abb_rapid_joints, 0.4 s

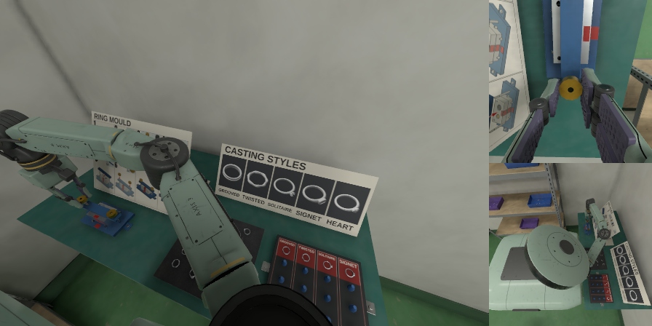R joints -47 99 -85 60 -85 100 -163, 364 631 894, 0 -1 -100, -100 -2 0, 25. Torso joints 599. Base. Head 20 42. Camera 235 29 1335, 70 25 -67, 34 -94 0
MoveAbsJ [-47.3,99.4,-84.8,59.9,-84.5,99.6,-163.1], vmax, fine, tool0;
g_MoveTo 24.8;
Set_torso [598.8];
Set_base [0.0,0.0,0.0];
Set_head [20.0,41.9];

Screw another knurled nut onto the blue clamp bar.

MoveAbsJ [-47.2,99.1,-84.9,60.1,-84.6,99.2,-162.9], vmax, fine, tool0;
g_MoveTo 0.0;
Set_base [-0.1,0.1,0.0];
Set_head [19.8,41.8];
